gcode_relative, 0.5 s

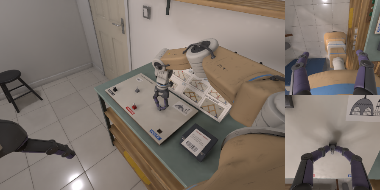R 440 -492 43, -1 0 -100, -100 0 1, 13, tips 0 -15 145, 0 15 145. L 282 48 351, -1 0 -100, 0 -100 0, 126, tips 0 75 146, 0 -74 147. Base. Head -40 42. Camera 81 -57 637, 57 -48 -67, -64 -77 0

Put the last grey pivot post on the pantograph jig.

T1 G91 G1 X0.0 Y0.0 Z0.0 A0.0 B0.0 C0.0 S26.1
T1 M100 (thumb) 0.0 -15.5 3.3
T1 M100 (index) 0.0 17.9 3.9
T2 G91 G1 X0.3 Y0.1 Z-0.1
